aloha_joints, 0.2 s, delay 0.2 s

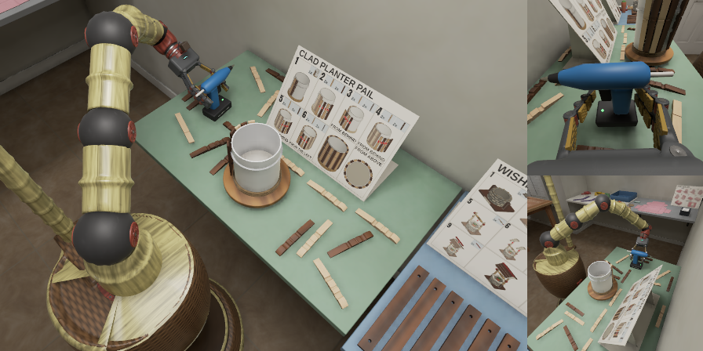R joints -45 61 -6 75 -44 95 -37, 590 297 84, 11 -86 -49, -99 -13 -1, 80. Torso joints 128. Base. Camera 23 -472 1001, 40 38 -83, 69 -72 0
[-0.792, 1.066, -0.099, 1.301, -0.761, 1.661, -0.641, 0.61, 0.128, 0.000, 0.000, 0.000]

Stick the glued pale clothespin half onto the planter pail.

[-0.791, 1.063, -0.099, 1.303, -0.756, 1.658, -0.648, 0.47, 0.128, 0.000, 0.000, 0.000]
